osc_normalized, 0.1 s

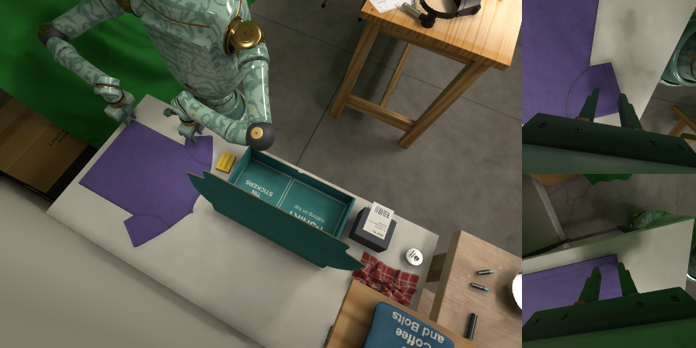R 390 -153 817, -1 -1 -100, -100 1 1, 30. L 328 129 820, -1 0 -100, -100 0 1, 34. Base. Camera 756 622 1864, -36 -17 -92, -47 88 2

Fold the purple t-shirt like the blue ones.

[0.001, -0.003, -0.033, 0.000, 0.000, 0.000, 0.46, -0.002, -0.002, -0.036, 0.000, 0.000, 0.000, 0.38, 0.000, 0.000, 0.000]
